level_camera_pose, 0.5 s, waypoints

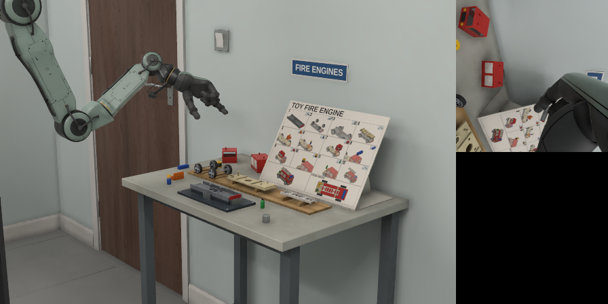R -61 414 2238, 50 65 -57, 75 -1 66, 70, tips 20 -5 149, 19 116 150, 8 53 89, -13 48 80. Base. Camera 648, 0 24 97, 100 0 0
R485604810550565443575499566070t500500500i500500500m500500500r500500500 B500500500

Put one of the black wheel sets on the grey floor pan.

R492646810550564442576500565071i500500499m500500499r500500499
